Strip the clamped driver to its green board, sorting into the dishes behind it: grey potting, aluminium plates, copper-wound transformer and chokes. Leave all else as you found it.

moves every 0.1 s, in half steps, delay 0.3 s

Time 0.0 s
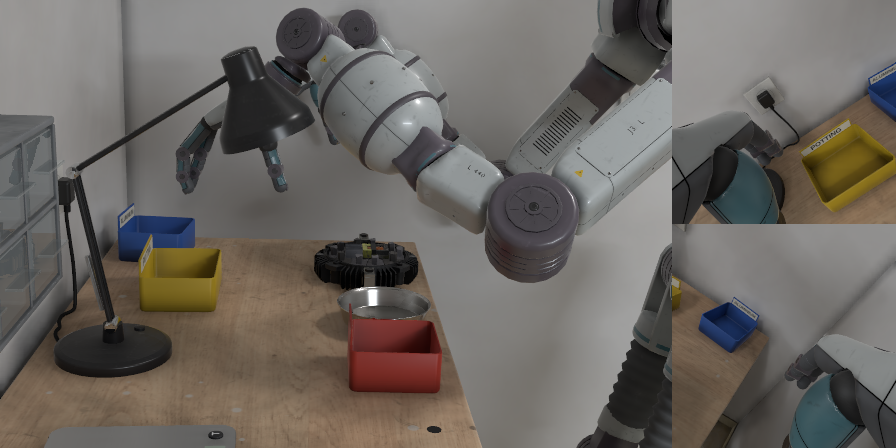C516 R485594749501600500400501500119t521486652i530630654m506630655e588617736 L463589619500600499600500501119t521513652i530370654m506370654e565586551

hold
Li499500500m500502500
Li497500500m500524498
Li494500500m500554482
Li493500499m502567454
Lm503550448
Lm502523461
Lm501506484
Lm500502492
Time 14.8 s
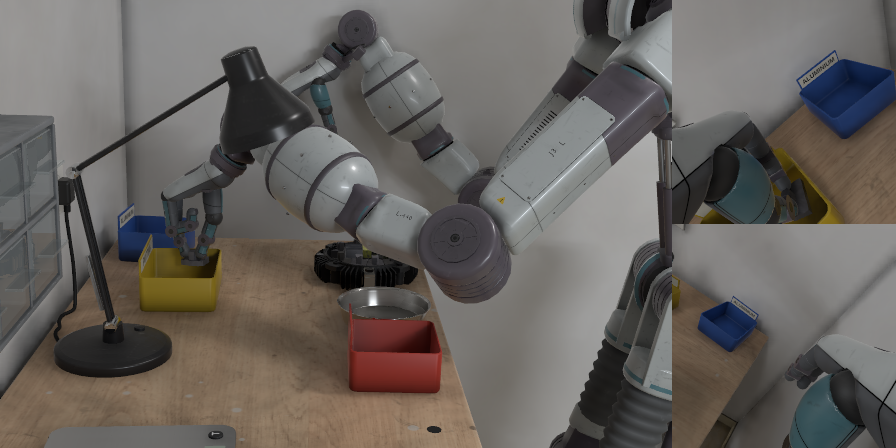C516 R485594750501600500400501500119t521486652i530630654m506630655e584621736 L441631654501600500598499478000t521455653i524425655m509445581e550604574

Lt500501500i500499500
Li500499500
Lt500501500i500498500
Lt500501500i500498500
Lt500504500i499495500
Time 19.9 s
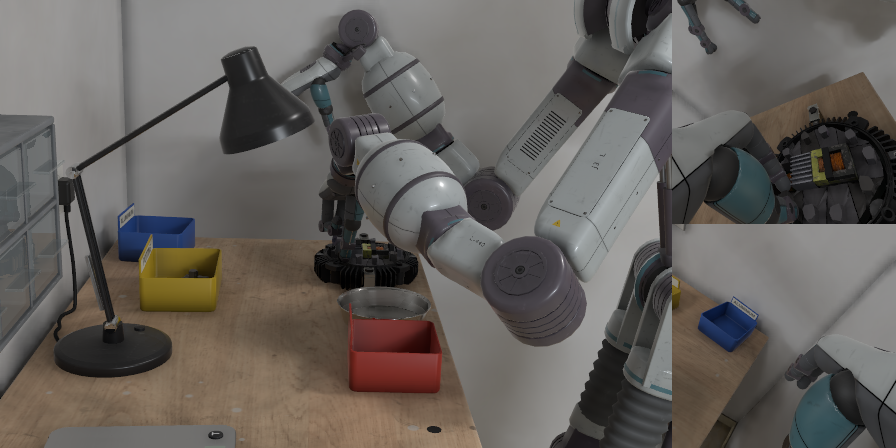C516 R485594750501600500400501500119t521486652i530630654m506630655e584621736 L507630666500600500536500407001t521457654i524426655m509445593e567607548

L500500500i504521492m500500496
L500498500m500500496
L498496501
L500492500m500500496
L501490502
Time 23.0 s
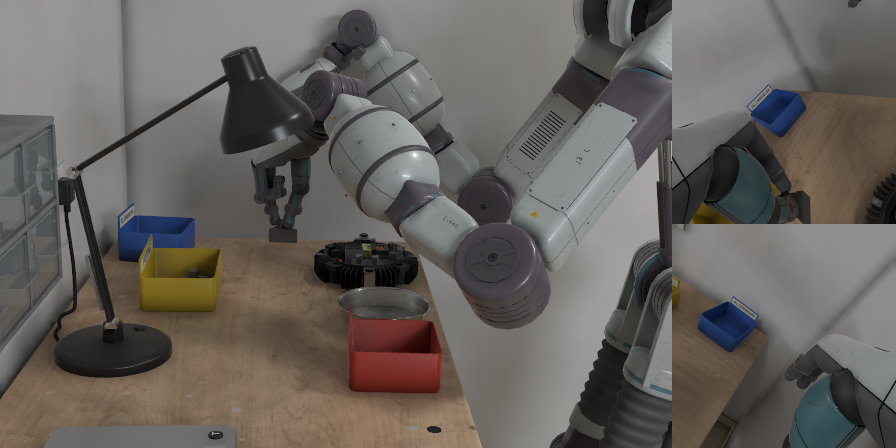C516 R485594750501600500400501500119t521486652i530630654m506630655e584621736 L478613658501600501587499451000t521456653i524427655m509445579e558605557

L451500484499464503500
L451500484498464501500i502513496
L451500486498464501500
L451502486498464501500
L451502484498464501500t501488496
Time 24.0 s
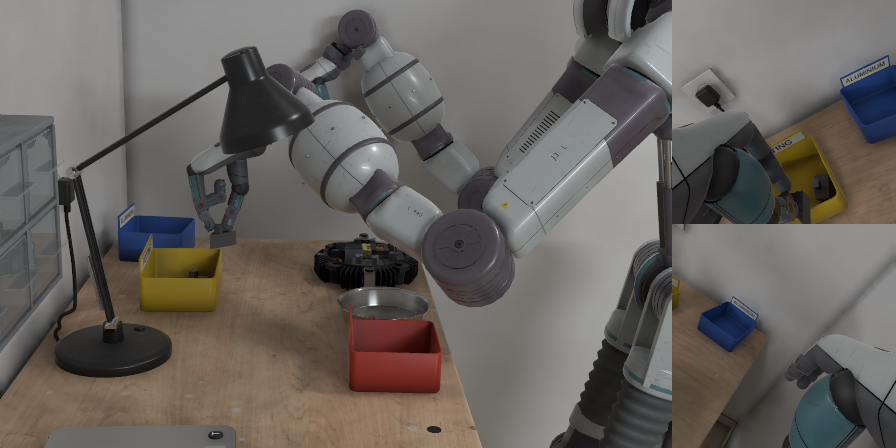C516 R485594750501600500400501500119t521486652i530630654m506630655e584621736 L450613649501600501598499520000t521456653i524427655m509445579e548604578

hold
hold
hold
L502520499
L499544498
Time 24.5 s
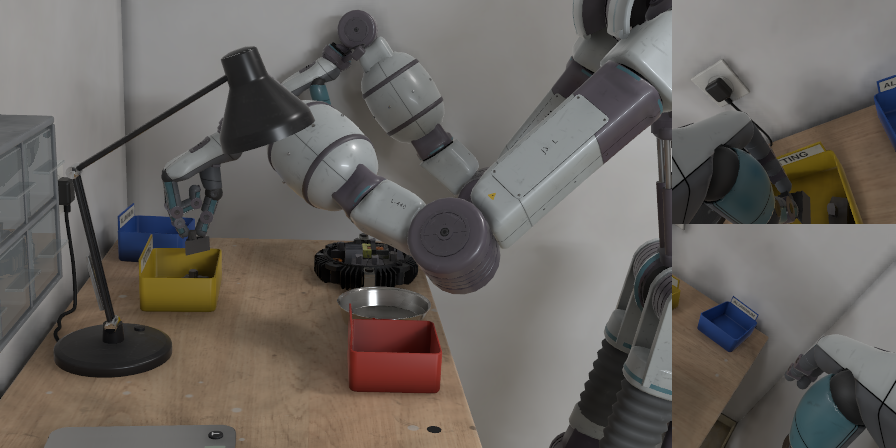C516 R485594750501600500400501500119t521486652i530630654m506630655e584621736 L442615647500600500595499530000t521456653i524428655m509445579e545602580

L499566498
L500572500
L502562499
L502540499t501490497i501510497
L500518500t500497499i500503499
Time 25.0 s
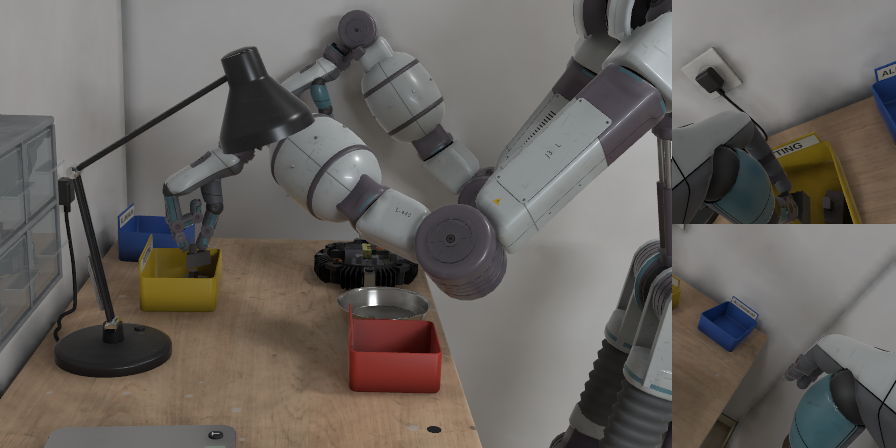C516 R485594750501600500400501500119t521486652i530630654m506630655e584621736 L442625646500600500596500530000t521456653i524428655m509445579e549606580

Lt500501500i500499500
hold
Li500499500
Lt501501500i500499500
L500504500t501504500i500497500
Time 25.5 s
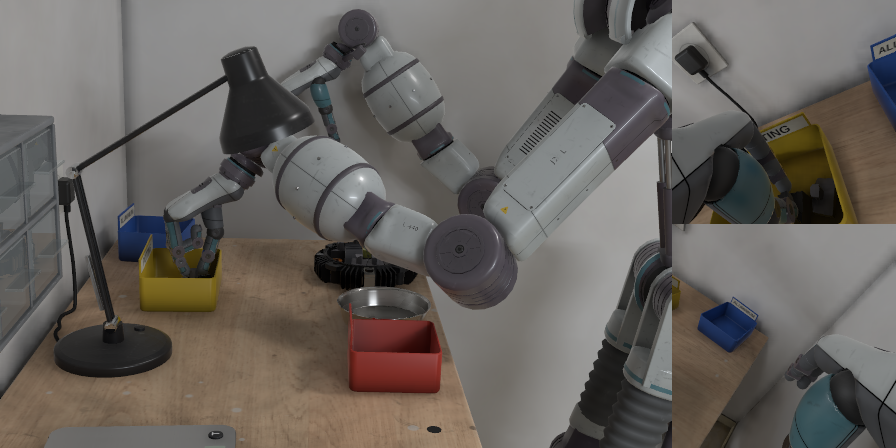C516 R485594750501600500400501500119t521486652i530630654m506630655e584621736 L442633646500600500596500530002t521458653i524426655m509445579e551607580

Li500497500
Lt501505500
hold
L501500502t500505501
L501482502e492490496
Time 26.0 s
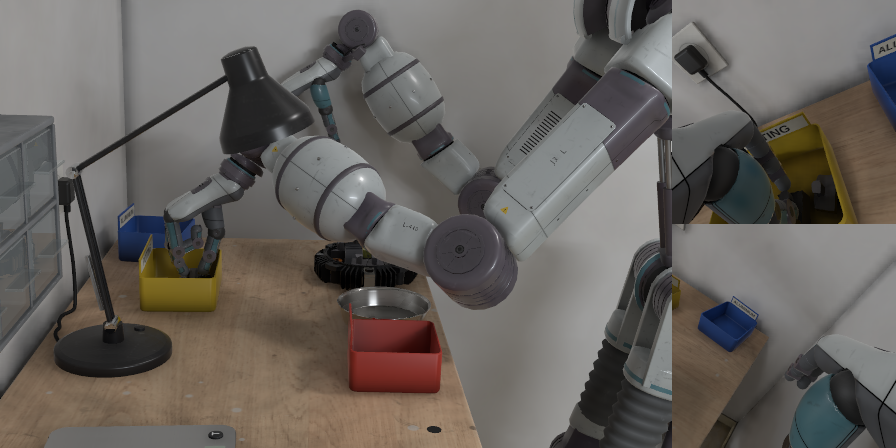C516 R485594750501600500400501500119t521486652i530630654m506630655e584621736 L442633646500600500596500530005t521459653i524423655m509445579e551607580

L504460501t500506501i499499500m500500502e487486494
L520438504500506500500t500501500m500501506
L547442508500512500500t500499500m500501505
L565456513500522500500m500501509
L579478517500532500500t500498500m500500505
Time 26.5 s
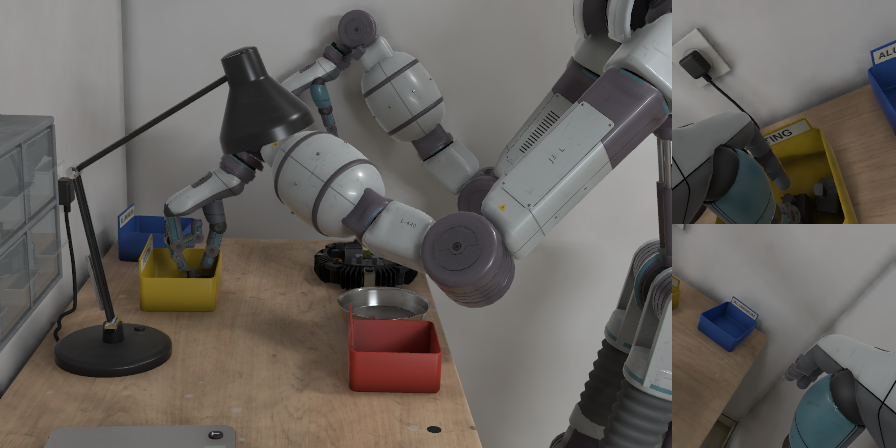C516 R485594750501600500400501500119t521486652i530630654m506630655e584621736 L443627647500600500596500529011t521465654i523422655m509445580e550606578

L583494515499536498500m500499505
L583498515499536498500m500500503e531510452
L581498518499536498500m500500503e531506452
L583500517501536497500m500500503e532508456
L583502517501536497500e533506458
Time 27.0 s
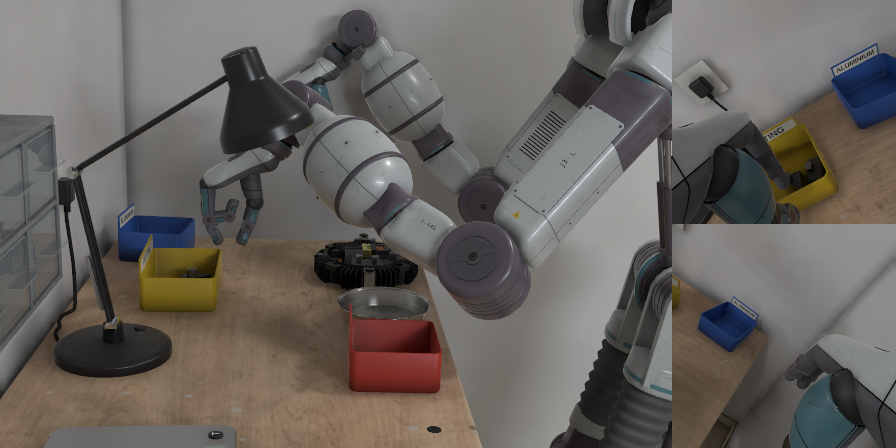C516 R485594750501600500400501500119t521486652i530630654m506630655e584621736 L462619650499600500600501504009t521463654i523421655m509445589e557609568

L585504517501536497500e531506459
L583498517501536497500e528502462
L583502517501534497500e528502462
L581502518502534499500
L583504517501536497500
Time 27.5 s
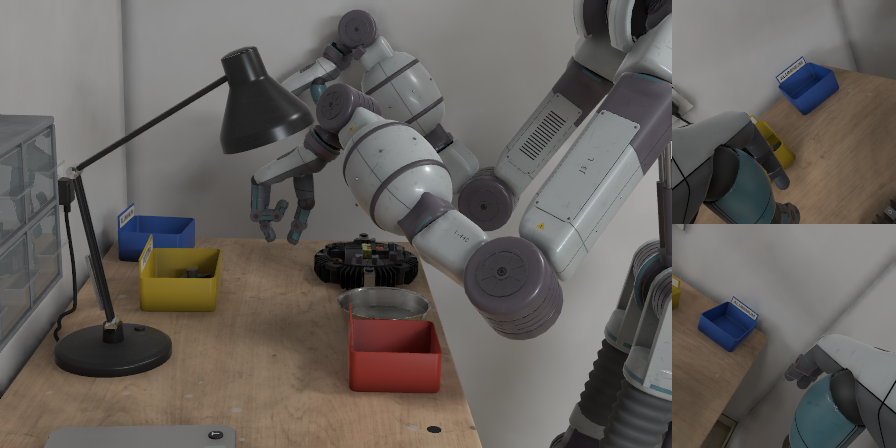C516 R485594750501600500400501500119t521486652i530630654m506630655e584621736 L482619655499600499597501475009t521463654i523421655m509446592e564610558

L585508517499536498500
L581512516499532498500
L563524511501520497500
L538528509501510497500
L518522505
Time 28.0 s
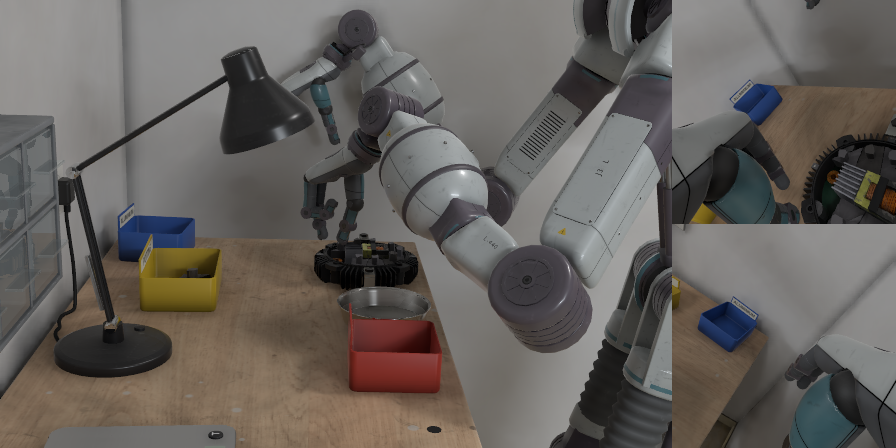C516 R485594750501600500400501500119t521486652i530630654m506630655e584621736 L507620660499600499582500443009t521463654i523422655m509446593e572610548

hold
hold
L500500500
hold
L501506502
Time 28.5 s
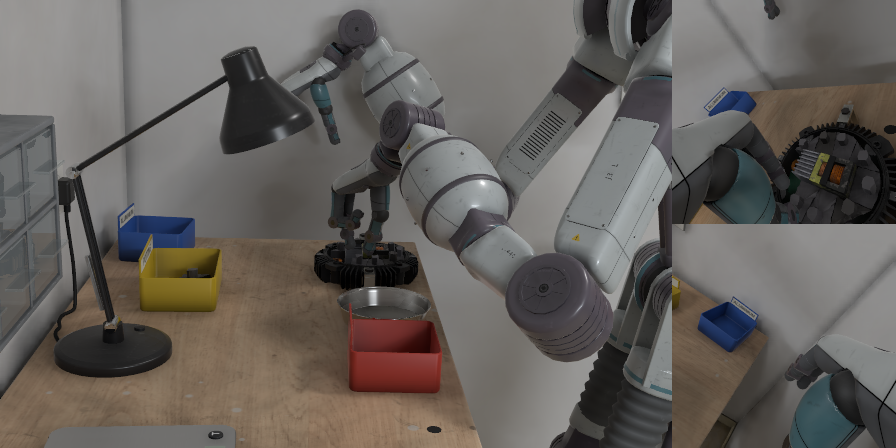C516 R485594750501600500400501500119t521486652i530630654m506630655e584621736 L514625661500600500578500437009t521463654i523422655m509446593e576612546

L501514502
L501520502
L500522500
L500518500
L500512500
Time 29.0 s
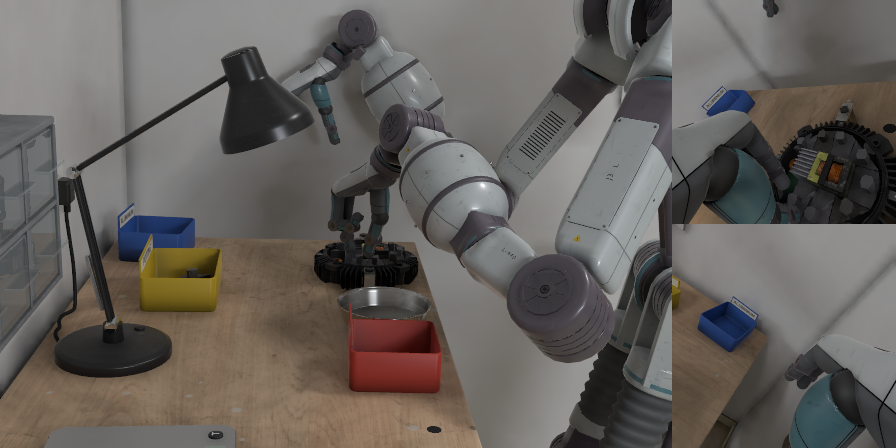C516 R485594750501600500400501500119t521486652i530630654m506630655e584621736 L514627661500600500578500437009t521463654i523422655m509446593e577612546

L500506500
Lt500497500i500504500
Lt500494500i501507500
Li501507500
Lt501494500
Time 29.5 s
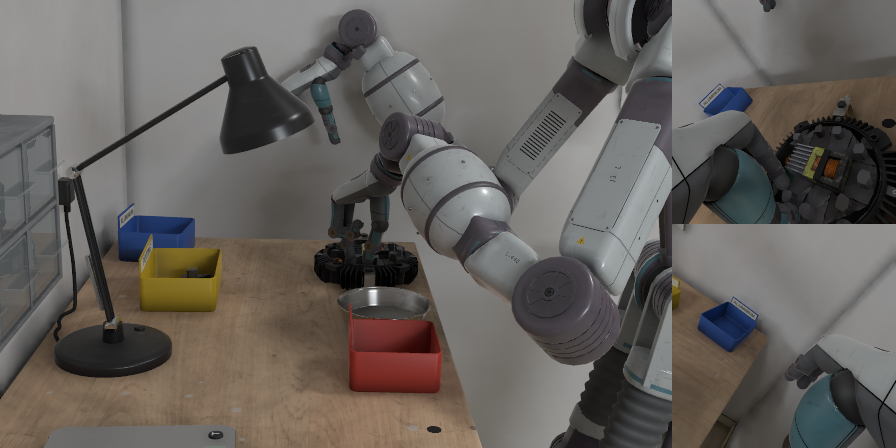C516 R485594750501600500400501500119t521486652i530630654m506630655e584621736 L514629661500600500578500437008t521462653i523422655m509446593e578613546

Lt500494499i500502499
Lt501494498i501508498
Lt502487496i503516495m500500497
Lt502480493i504523492m500501496
Lt502478492i504524491
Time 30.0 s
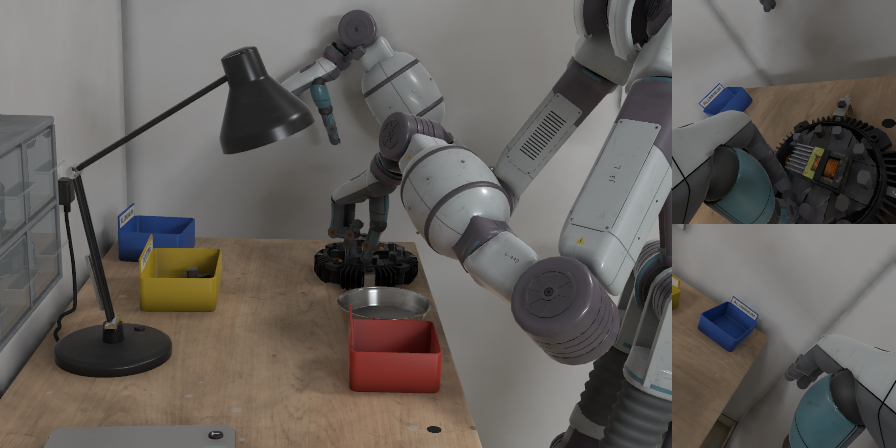C516 R485594750501600500400501500119t521486652i530630654m506630655e584621736 L514629661500600500578499437001t521458654i524426656m509446593e578613546

L500502500m500500496
L500500500m500500496
L500498500m500500496
L500496500m500500496
L500492500
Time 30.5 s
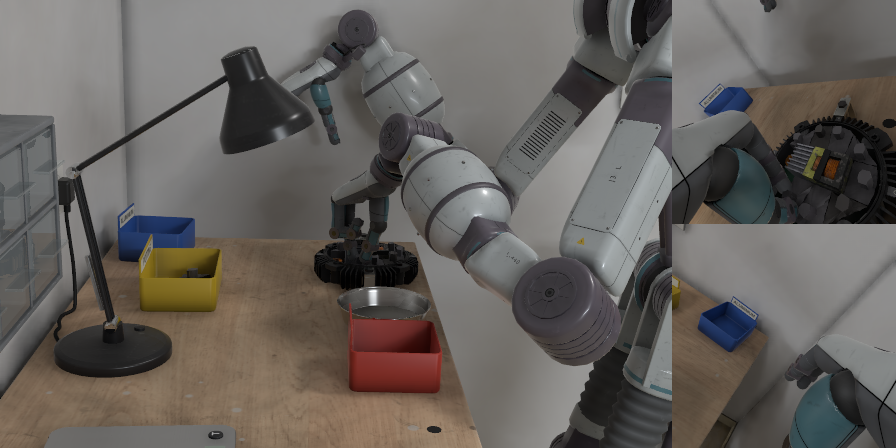C516 R485594750501600500400501500119t521486652i530630654m506630655e584621736 L514630661500600500578500437000t522457653i524428655m509446587e578613546

L500490500m500500496
L500488500
L500484500m500499497
L500480500
L502490499
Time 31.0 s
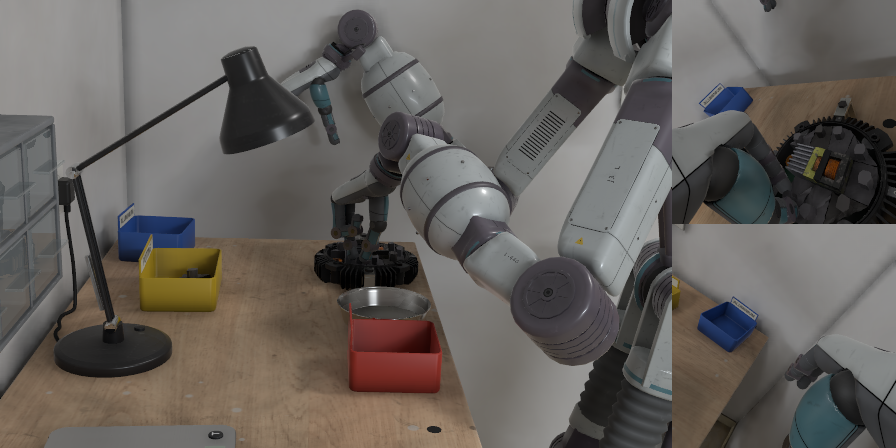C516 R485594750501600500400501500119t521486652i530630654m506630655e584621736 L514629661500600500578500437000t521457653i524428655m509446581e578613546

L501494497
hold
hold
Lt507480493m500499499
L500496500t508481494i504521492
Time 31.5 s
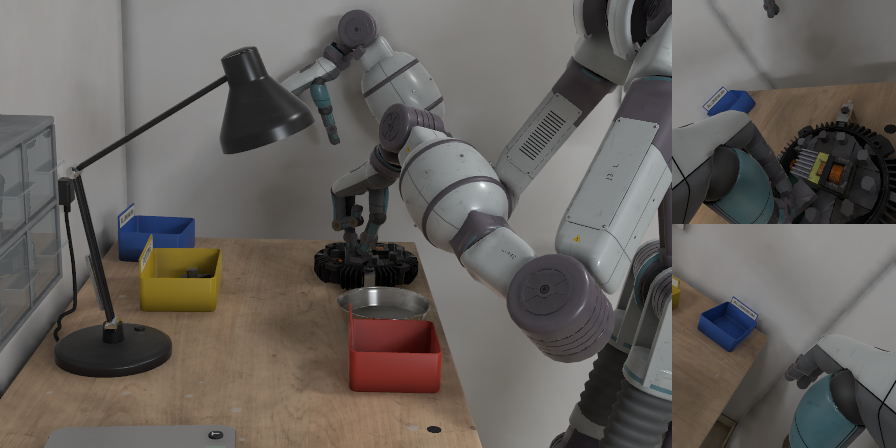C516 R485594750501600500400501500119t521486652i530630654m506630655e584621736 L514626661500600500578500437000t517456653i524429655m509445580e576612546

L498478501t508483495i503518493
L491460499500496500500t508484495i503517494
L472452492500484500500t507486496i502516495
L455458483500472500500i502515495
L446470482500466500500t506487496i502514495
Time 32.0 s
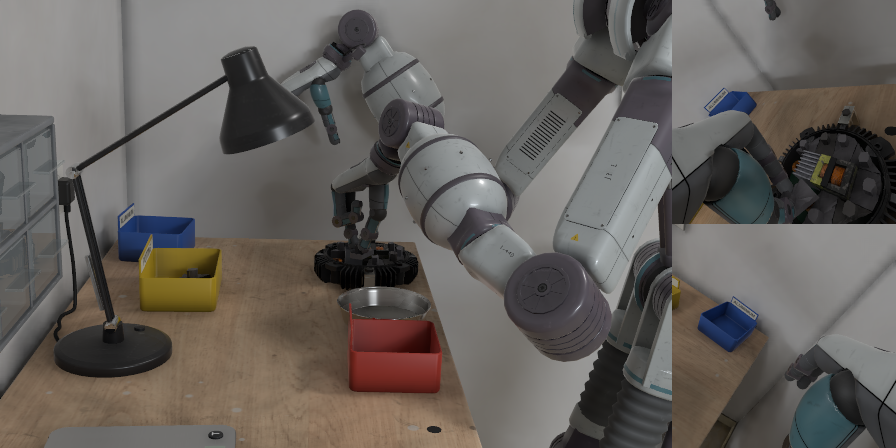C516 R485594750501600500400501500119t521486652i530630654m506630655e584621736 L513621661500600500578500438000t518456653i524429655m509444579e574611547

L443482480500464500500
L446492482500464500500
L446496482498464501500i502513496
L446498482498464501500t505487497
L445498480498464501500e481498525
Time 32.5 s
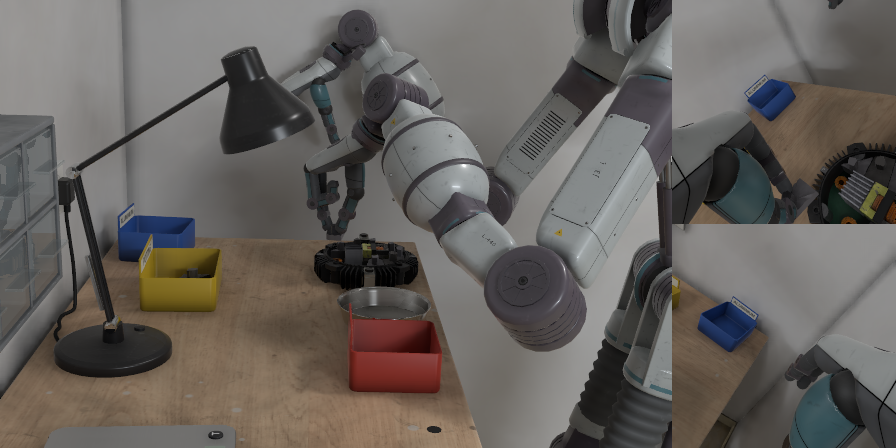C516 R485594750501600500400501500119t521486652i530630654m506630655e584621736 L501614657501600501592500461000t520457653i524429655m509444579e569611552

L445500480498464501500e479496526
L444500482499464503500
L446502482498464501500
L446502482498466501500
L444502482499466503500
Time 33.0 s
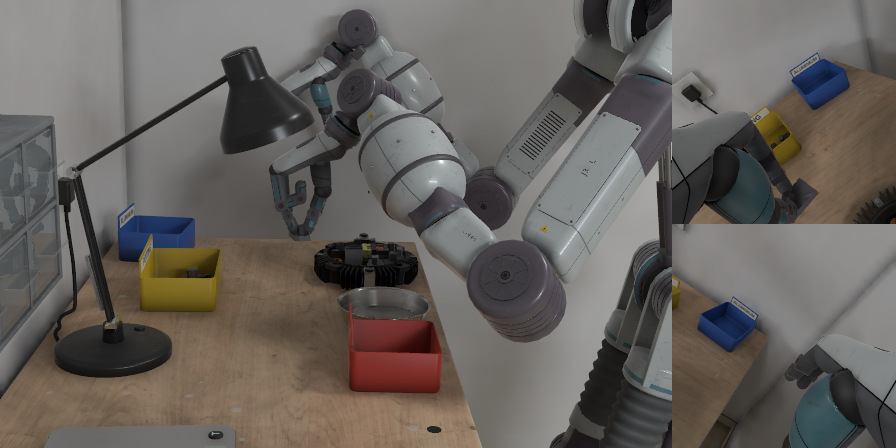C516 R485594750501600500400501500119t521486652i530630654m506630655e584621736 L486614652501600500600499494001t520457653i524429656m509444579e565611560

L443500480499464503500
L445500480498464501500
L446502482498464501500t506487496i502512496
L446502482498464501500e471488535
L444500482498464501500e469484533
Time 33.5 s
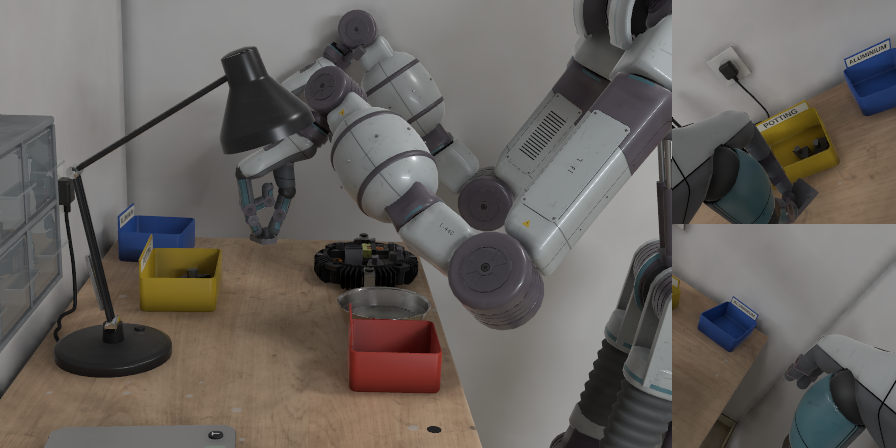C516 R485594750501600500400501500119t521486652i530630654m506630655e584621736 L471614646500600500596499527001t520457653i524429656m509444579e559611569

L443502480498464501500t504487496
L443504480499464503500
L441508479499464503500
L441512481498468501500
L451518484498478501500
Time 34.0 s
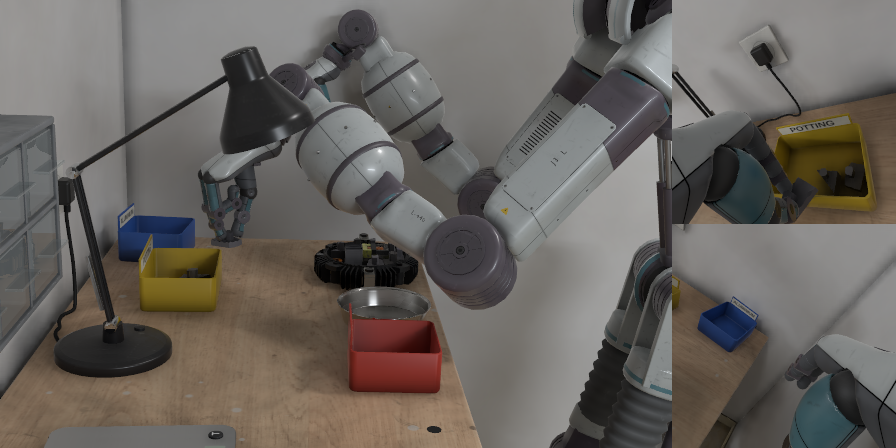C516 R485594750501600501400501500119t521486652i530630654m506630655e584621736 L455614640501600500580499560001t522457653i524429656m509444579e550607582

L465526488501488502500
L480520492
hold
hold
L503500501498500501500
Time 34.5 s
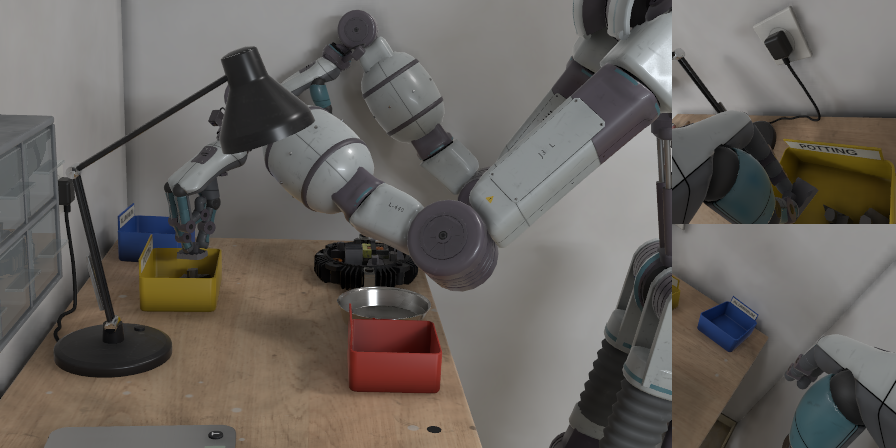C516 R485595750501600500400501500119t521486652i530630654m506630655e584622736 L444619637501600501568499573001t522457653i524429656m509444579e546604588

hold
L498504501
L500520500
L502542499e511510494
L502564499e517516494
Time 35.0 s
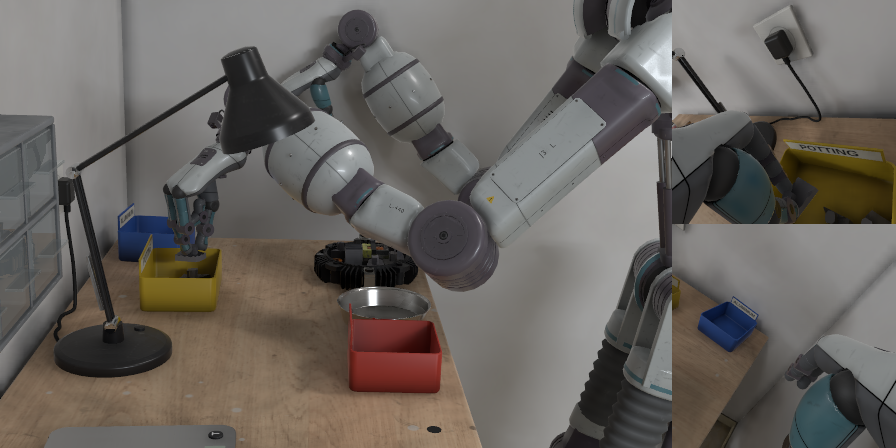C516 R485594750501600500400501500119t521486652i530630654m506630655e584621736 L444619637500600500568500573001t522457653i524429656m509444579e546604588

L500572500e521520500
L501562502e519518500
L500540500t502491498i501510497
L500522500t499497499i500503499
Lt498500500i500499500
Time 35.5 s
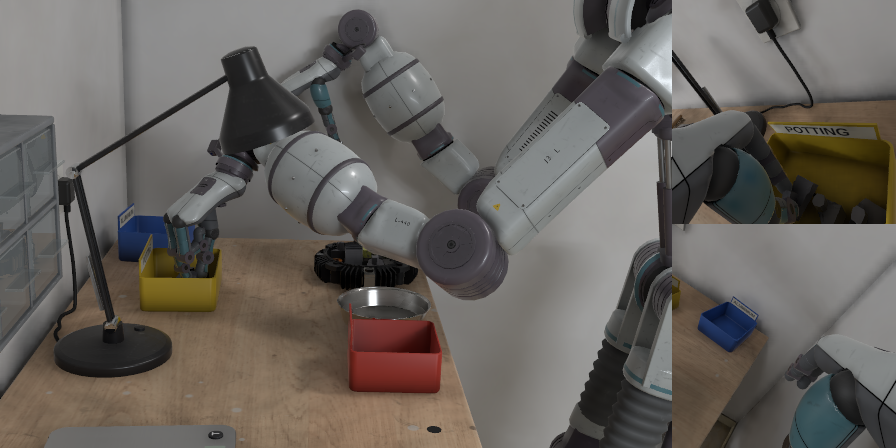C516 R485594750501600500400501500119t521486652i530630654m506630655e584621736 L444634637500600500568500573000t523457653i524428656m509444579e550608588

L502514499t498501500
Li500499500
Lt500502500i500499500
Lt500504500i500496500
Lt500506500i499492500m500502503
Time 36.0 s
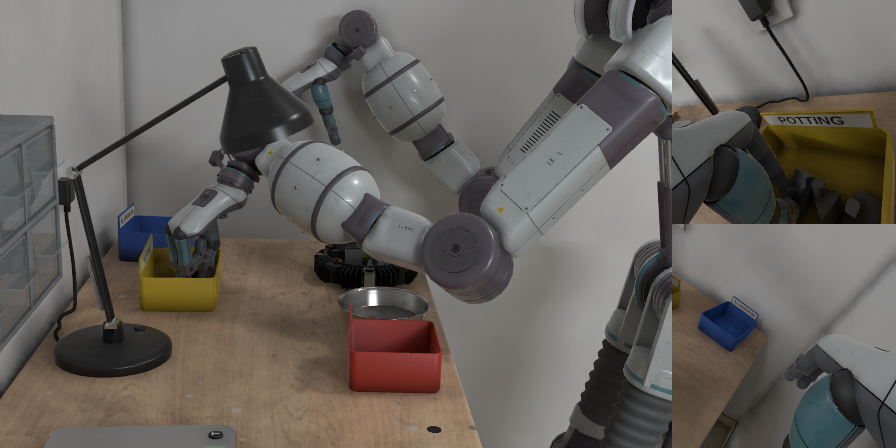C516 R485594750501600500400501500119t521486652i530630654m506630655e584621736 L444636637500600500568500573002t522458653i524428656m509444579e551609588

Lt499507500m500501504
Li499495499m500501509
Lt500501500i500500499m500499506
L500496500t500499500i500502500m500500504
L500478500t500498500m500500503
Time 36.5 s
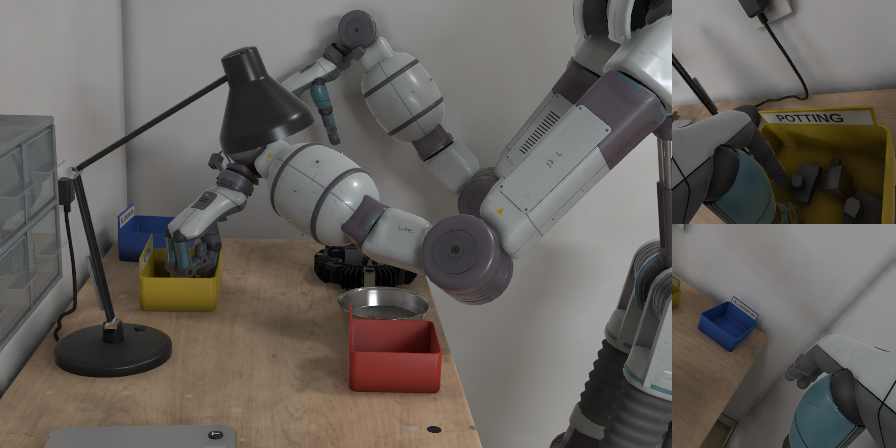C516 R485594750501600500400501500119t521486652i530630654m506630655e584621736 L444637637500600500568500573011t521465653i523420655m509445583e551609588

L502454499i500500501m499501506
L511432503i500501500
L526424508500504500500t500496499i501505498m500500502
L554440518500516500500t500499500i500502499m500500501e507502477
L581466524499528498500i500502500e527516460
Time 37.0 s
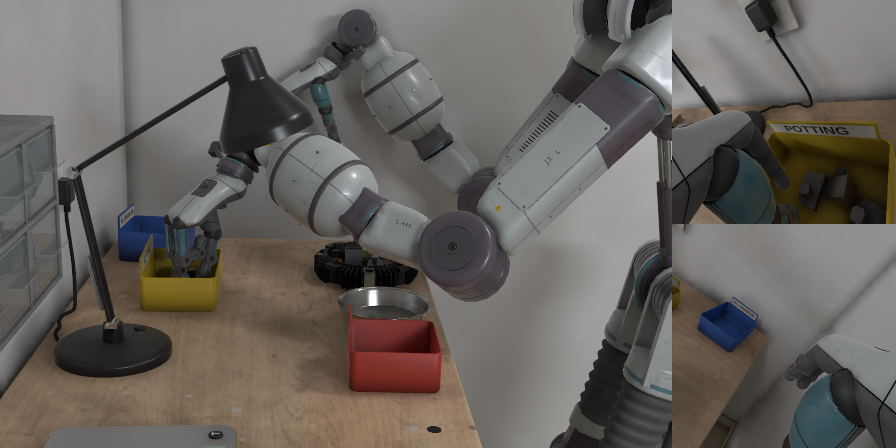C516 R485594750501600500400501500119t521486652i530630654m506630655e584621736 L444630637500600500568500573009t521463653i523421655m509446591e550608588

L595490526499534498500t500497499i500504499m500500499e540526455
L595496528501538497500t501492498i502509498m500501496e543528457
L593500529501538497500t500499500i500498500m500500501e543526457
L594502531499538498500e542522459
L594500531499538498500m500499503e540518462
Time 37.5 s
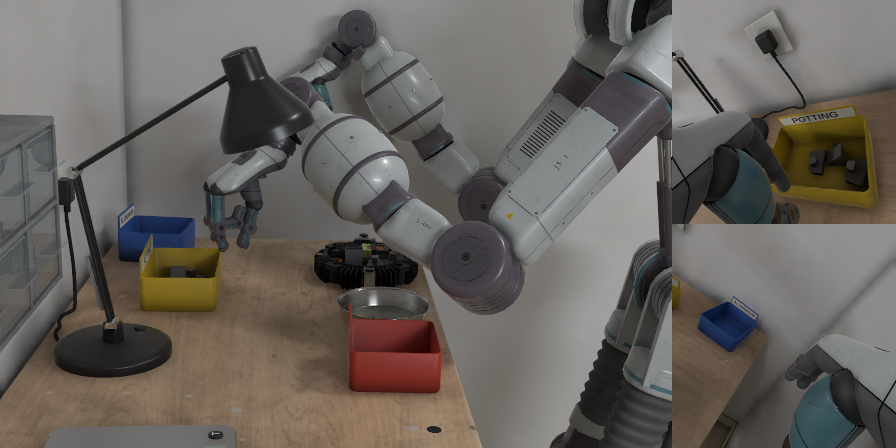C516 R485594750501600500400501500119t521486652i530630654m506630655e584621736 L465619643499600500584501554001t522459652i524428653m509446591e557611578

L595500528501538497500e538514462
L595502528501536497500e539514464
L593504529501536497500e535512466
L594502531501538497500
L596504530501538497500
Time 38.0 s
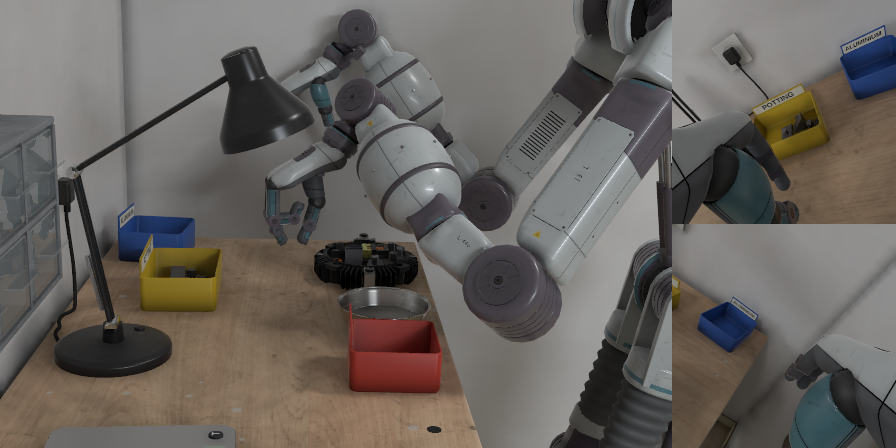C516 R485594750501600500400501500119t521486652i530630654m506630655e584621736 L487619650499600500597501526005t521460653i524423654m509446593e565615570

L596508530501536497500
L593514529499534498500
L573524523499524498500e529506478
L547530514501512497500e524506484
L521522506
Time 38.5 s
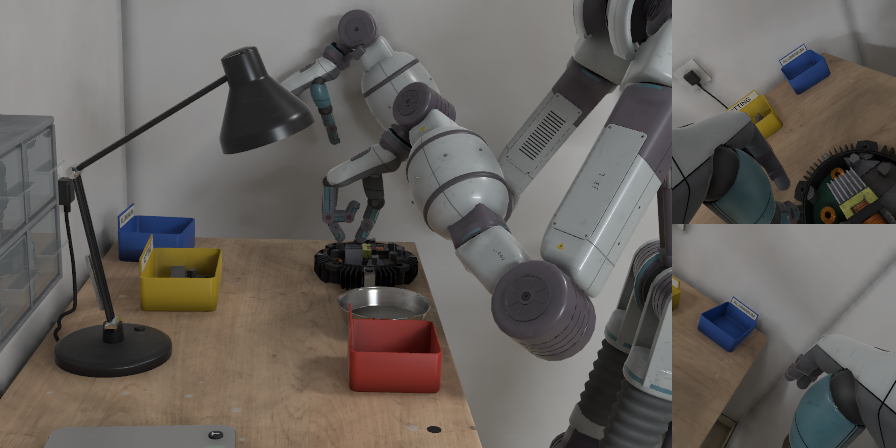C516 R485594750501600500400501500119t521486652i530630654m506630655e584621736 L513620658499600500600501493006t521460653i524423654m509446593e575618561

L507512502
hold
hold
L503506501
L503514501
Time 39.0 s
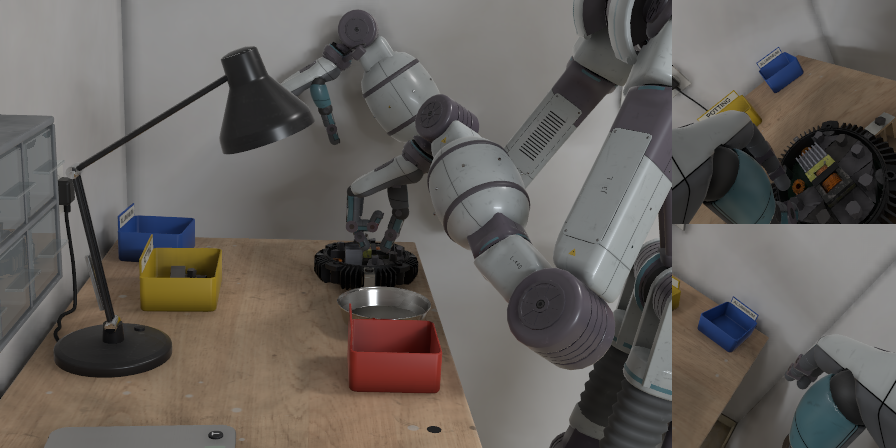C516 R485594750501600500400501500119t521486652i530630654m506630655e584622736 L521624661500600500599500484006t521460653i524423654m509446593e580620558

L501520502
L498522501
L500518500
L500512500
L500506500
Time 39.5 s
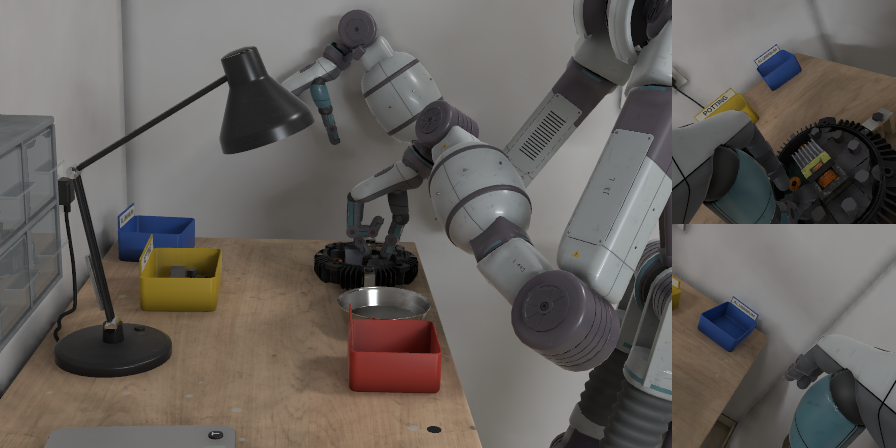C516 R485594750501600500400501500119t521486652i530630654m506630655e584621736 L522628661500600500599500484006t521460653i524423654m509446593e582621557

hold
Lt500499500
L500504500t500496501i500503501
hold
Lt500496500i500504500
Lt500497500i501506500
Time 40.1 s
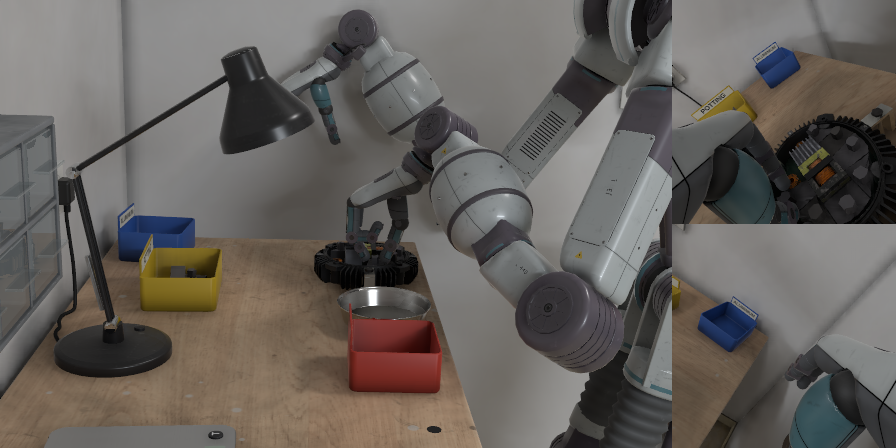C516 R485594750501600500400501500119t521486652i530630654m506630655e584621736 L522629661500600500599500484005t521460653i524423655m509446593e583621557

Lt500499500i501507500
Li500502500
Lt501491497i501508497m500500498
Lt502482494i503515494m500501496
Lt503476491i504520491
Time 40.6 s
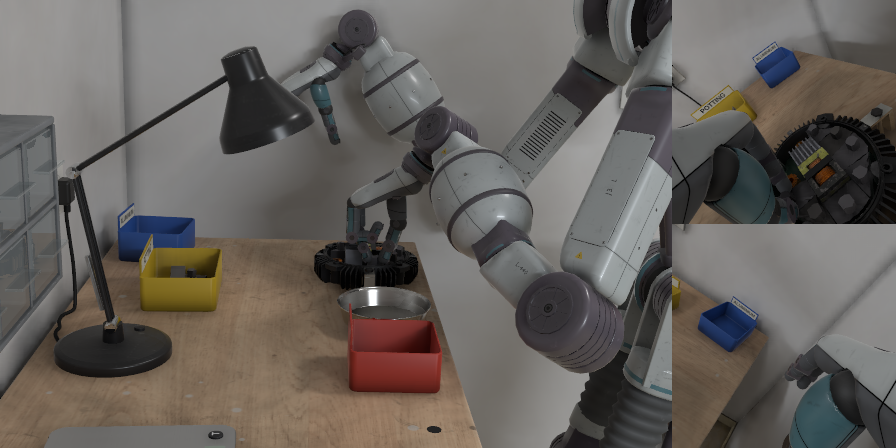C516 R485594750501600500400501500119t521486652i530630654m506630655e584621736 L522630661500600500599500484001t521458654i524428656m509446593e583621557

Lt502478492m500500496
L500500500i503521492m500500496
L498498501m500500496
L498496501t502479493m500500496
L500494500
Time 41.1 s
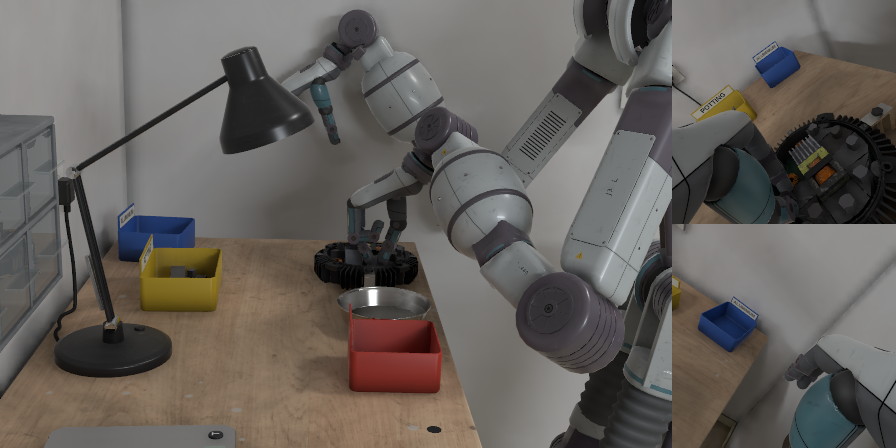C516 R485594750501600500400501500119t521486652i530630654m506630655e584621736 L522630661501600500599500484000t522456653i525429655m509446588e583621557

L500490500m500500496
L500488500
L500486500t502478492m500500496
L501492502
L500492500
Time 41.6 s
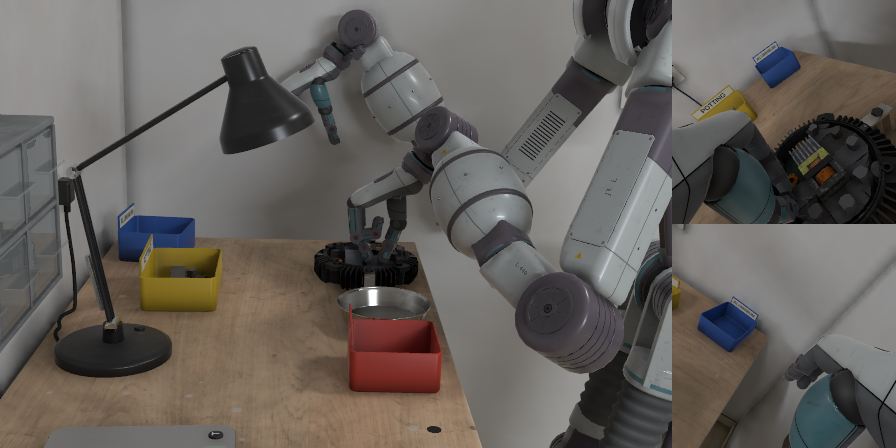C516 R485594750501600500400501500119t521486652i530630654m506630655e584621736 L522629661500600500599500484000t521456653i525430655m509446583e582621557

L500488500m500498499
hold
hold
L500500500
hold
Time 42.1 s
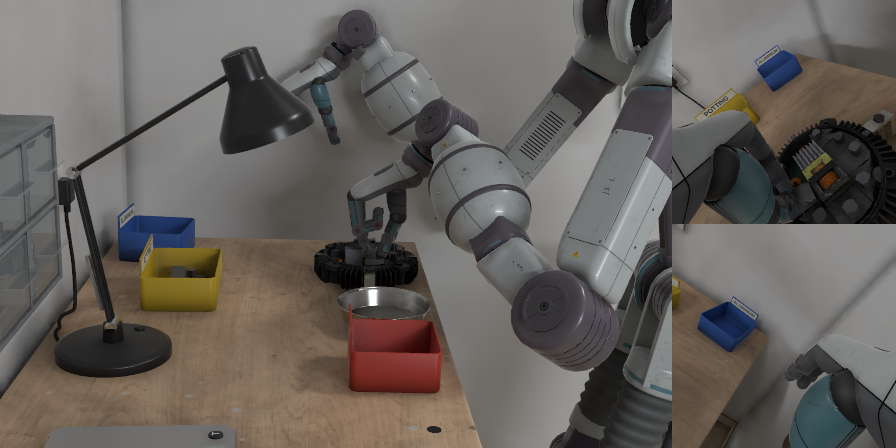C516 R485594750501600500400501500119t521486652i530630654m506630655e584621736 L522626661500600500599500484000t520455653i525429655m509445579e581621558

L500496500t505480493i503520492
L496480499t505483494i503518493
L484462497t505484495i502516494
L453458492t505485496i503515495e458478505
L422468487t504486496i502514495
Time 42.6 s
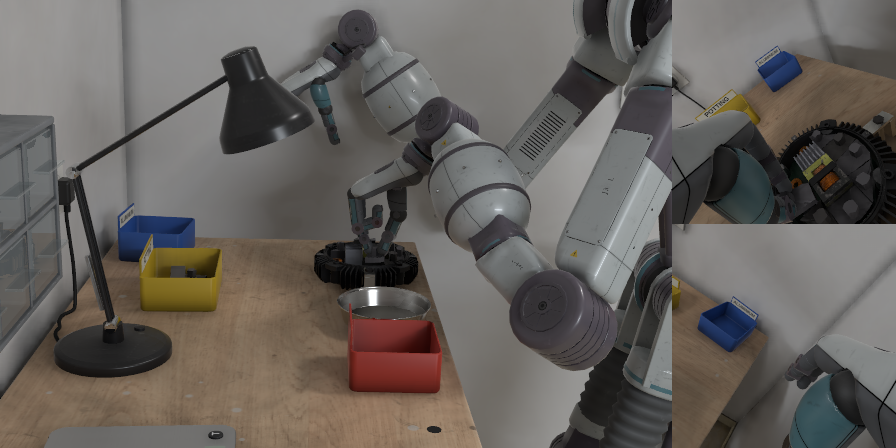C516 R485594750501600500400501500119t521486652i530630654m506630655e584621736 L522625661500600500599500484000t520455653i524429655m509444579e581621558

L402482483t504486496
L400494482i502513495
L399496480500498500500t504487496
L402498481501492502500e464478505
L411500485501480502500i502513496
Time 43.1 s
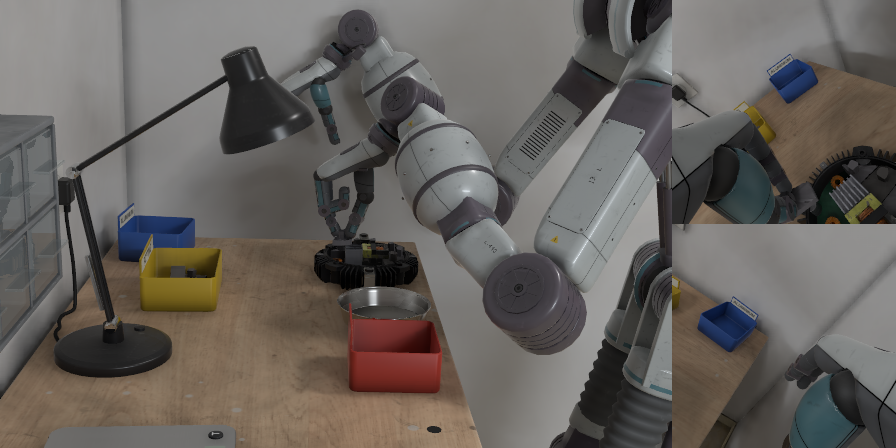C516 R485595750501600500400501500119t521486652i530630654m506630655e584621736 L501617658501600500599499484000t521456653i524429655m509444579e569614560

L424502487501470502500
L432500490499466503500
L436500489499464503500
L436500489499464503500
L437502489498464501500
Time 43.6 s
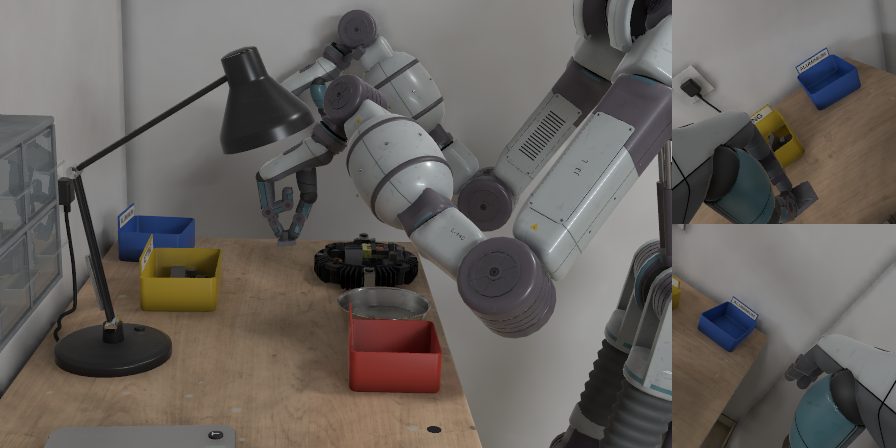C516 R485594750501600501400501500119t521486652i530630654m506630655e584622736 L480617654501600500600499500000t521455653i524429655m509444579e562611564

L437500489498464501500e469486541
L436502491499464503500e469484541
L436500489499464503500e470482543
L436502491499464503500t504488497e469482548
L436500489499464503500
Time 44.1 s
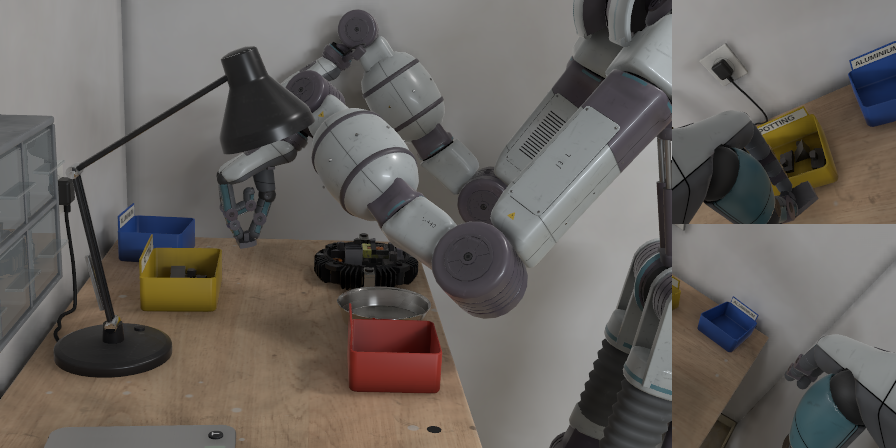C516 R485594750501600501400501500119t521486652i530630654m506630655e584621736 L463617651501600500594499533000t521455653i524429655m509444579e554609576

L436504489498464501500
L436504489498464501500
L436504491499466503500
L443508491499476503500
L453510492499488503500
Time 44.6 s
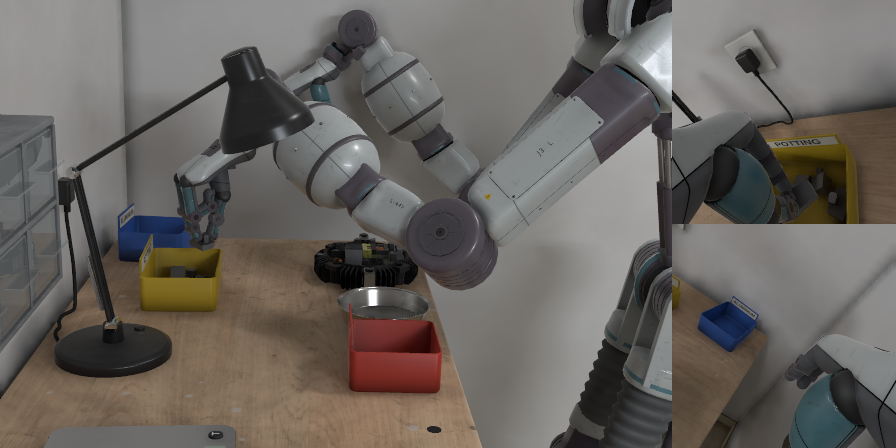C516 R485594750501600501400501500119t521486652i530630654m506630655e584621736 L445617648501600500578499562000t522456654i524429655m509444579e545604589

L473508496
L493504498501498502500
hold
hold
L500520500
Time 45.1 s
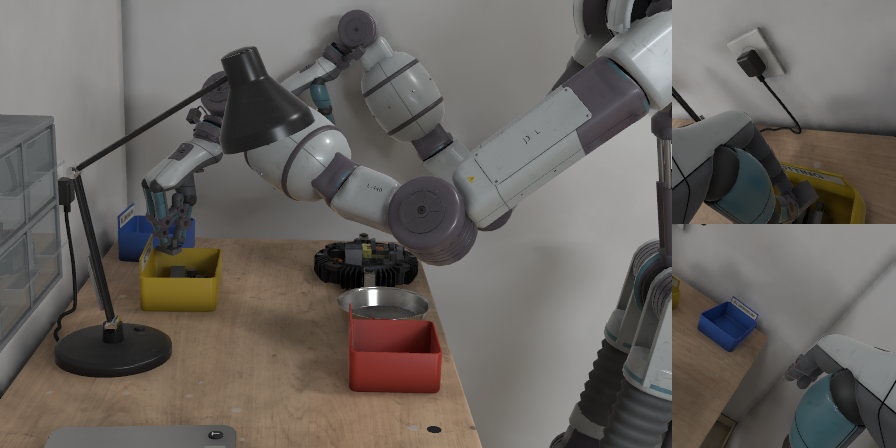C516 R485594750501600500400501500119t521486652i530630654m506630655e584621736 L433619646501600500568499574000t522456654i524429655m509444579e539597598

L500544500e509510495
L500568500e513518496
L500572500e517520501
L500560500e516518503
L500538500t502491497i501510497e511510501
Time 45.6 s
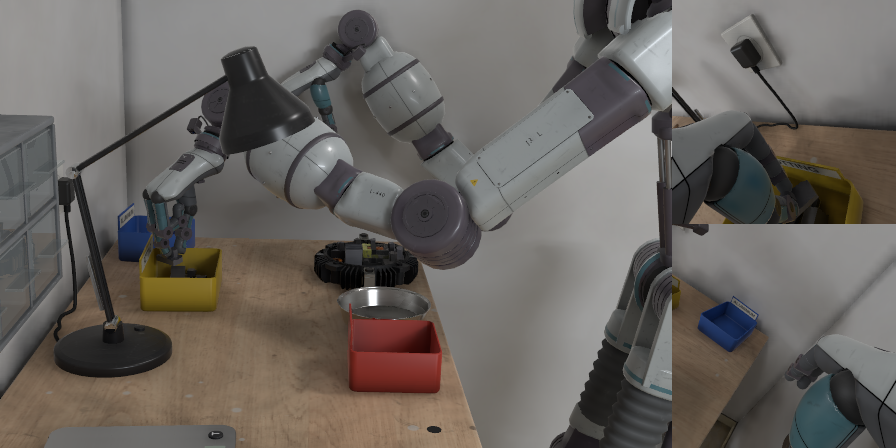C516 R485595750501600500400501500119t521486652i530630654m506630655e584621736 L434625646500600500568500574000t522456654i524429655m509444579e540599598

L503532501t501497499i501503499
Lt500501500i501500500
L501530502i500499500
Lt500502500
Lt500502500i500498500
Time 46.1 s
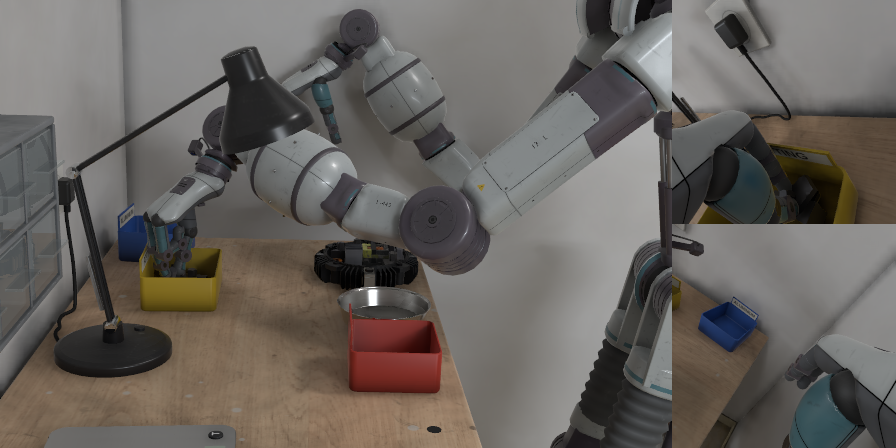C516 R486594750501600500400501500119t521486652i530630654m506630655e584621736 L433633645499600500568501574000t523455653i524428655m509444579e543601598

Lt500505500i500496500
Lt500507501i500495501
Li499495501
Lt499509502i499494501
Lt499509502
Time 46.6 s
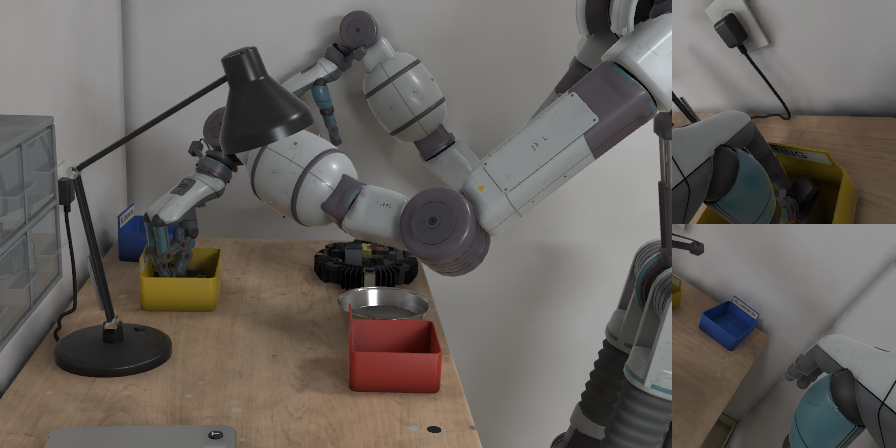C516 R486595750501600500400501500119t521486652i530630654m506630655e585622736 L433634646498600500567501574000t523456652i524427654m509444579e543602598

Lt499510503i499493502
Lt498506501i499495501m500502514
Lt499499500i500501500m500502512
L500522500t500494498i501505498m500501506
L500502500t500493498i501508498m500500496
